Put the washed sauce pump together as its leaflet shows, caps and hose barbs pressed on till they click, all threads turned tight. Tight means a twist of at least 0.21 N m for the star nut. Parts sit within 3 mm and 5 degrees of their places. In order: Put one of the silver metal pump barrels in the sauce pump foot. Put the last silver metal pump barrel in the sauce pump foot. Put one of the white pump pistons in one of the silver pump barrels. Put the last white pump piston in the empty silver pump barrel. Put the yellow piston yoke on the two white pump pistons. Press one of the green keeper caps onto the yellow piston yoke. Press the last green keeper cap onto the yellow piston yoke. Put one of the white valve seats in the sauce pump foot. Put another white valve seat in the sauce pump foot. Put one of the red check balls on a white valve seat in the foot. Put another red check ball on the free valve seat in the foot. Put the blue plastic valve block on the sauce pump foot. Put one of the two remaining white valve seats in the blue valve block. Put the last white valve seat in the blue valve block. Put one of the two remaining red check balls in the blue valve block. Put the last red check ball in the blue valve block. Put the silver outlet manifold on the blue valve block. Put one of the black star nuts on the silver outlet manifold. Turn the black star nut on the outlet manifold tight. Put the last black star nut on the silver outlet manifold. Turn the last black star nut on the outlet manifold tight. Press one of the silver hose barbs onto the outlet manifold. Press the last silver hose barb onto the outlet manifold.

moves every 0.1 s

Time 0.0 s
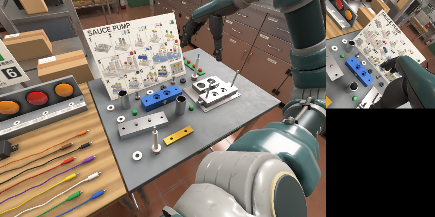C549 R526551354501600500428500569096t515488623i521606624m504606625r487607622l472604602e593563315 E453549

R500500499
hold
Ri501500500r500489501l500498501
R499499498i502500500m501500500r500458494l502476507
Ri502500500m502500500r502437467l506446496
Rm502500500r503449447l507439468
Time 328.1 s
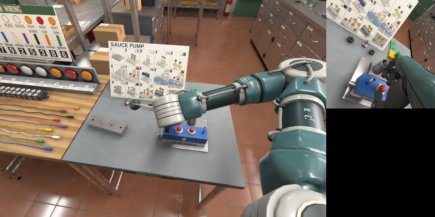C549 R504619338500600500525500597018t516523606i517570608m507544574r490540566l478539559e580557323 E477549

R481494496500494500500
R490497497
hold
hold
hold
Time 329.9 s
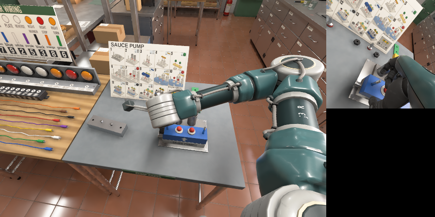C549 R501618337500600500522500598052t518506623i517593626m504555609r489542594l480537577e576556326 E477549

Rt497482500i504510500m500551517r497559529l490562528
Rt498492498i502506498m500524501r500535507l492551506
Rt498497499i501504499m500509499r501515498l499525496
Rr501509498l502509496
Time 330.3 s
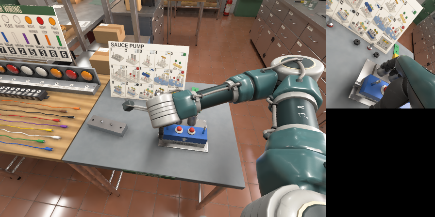C549 R501618337500600500522500598096t515489623i521603625m504603625r487598623l470597606e576556326 E477549

Rl502505497
hold
R498496499501499500500t500511501i500495501m500494500r500493500l500495502
R495489498501498500500t500516501i500489501m500488500r500487500
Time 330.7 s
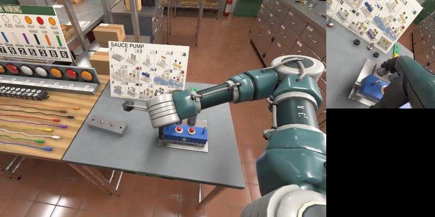C549 R501618337500600500522500598096t515488623i521606624m504606625r488606621l473601604e576556326 E477549

R485489497500495500500t500514501i500486501m500488500r500487500l500495503
R472498495500492500500t500506500i500490500m500489500r500495500l499498501
R463509494500489500500t500502500i500496500m500495500r500496500e470504513
R460518493500488500500t500503500i501500500m501500500r500497500e468507513
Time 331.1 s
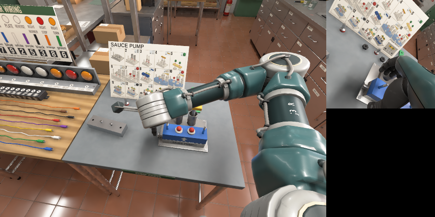C549 R491617336500600500511500599072t515503624i521590625m504591625r488593621l472593608e568556329 E477549

R465521493500489500500t500501500i500499500m500499500
R471520494500490500500
R479515495500493501500
R485511496500495501500
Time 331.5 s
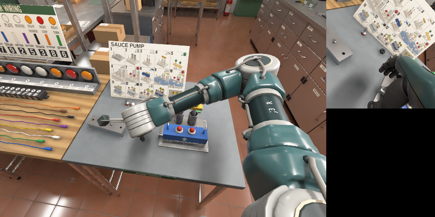C549 R480623334501600500498500600070t515505624i521590625m504590625r488590621l472592608e558560333 E477549

R491507498
R495503498501499500500
hold
hold
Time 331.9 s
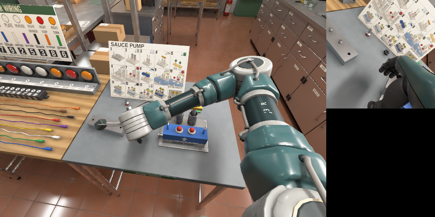C549 R477626334500600500495500600070t515505624i521589625m504590625r488590621l472592608e556561333 E477549

R500499499
hold
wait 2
R500499499
hold
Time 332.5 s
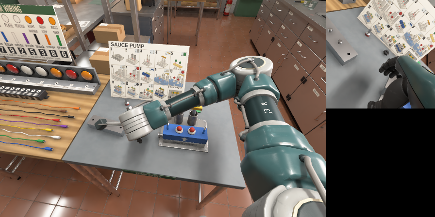C549 R477626334500600500495500600070t515505624i521589625m504590625r488590621l472592608e556561333 E477549

hold
hold
B500502498
B501509491
B503519481
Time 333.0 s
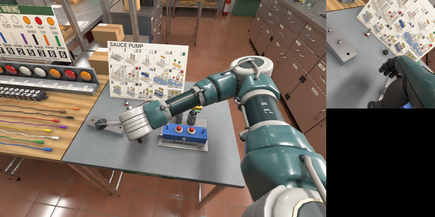C549 R477626334500600500495500600070t515505624i521589625m504590625r488590621l472592608e555561333 E477549

B504529470
B506539460
B507547451
B509555443
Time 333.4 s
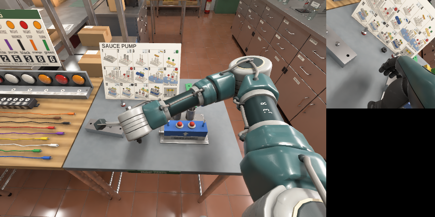C549 R477626334500600500495500600070t515505624i521589625m504590625r488590621l472592608e556561335 E477549

B511561437
B512566431
B513569427
B514571424
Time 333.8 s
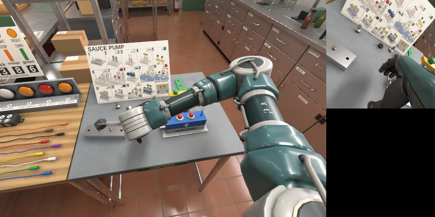C549 R477626334500600500495500600070t515505624i521589625m504590625r488590621l472592608e556561336 E477549

B514573423
B514573424
B513571426
B513567430
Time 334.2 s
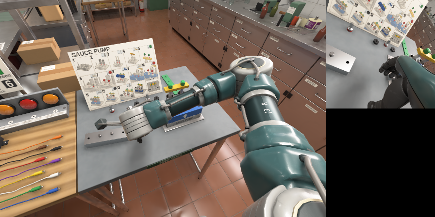C549 R477626334500600500495500600070t515505624i521589625m504590625r488590621l472592608e557561336 E477549

B511562434
B510556441
B508549448
B507541457
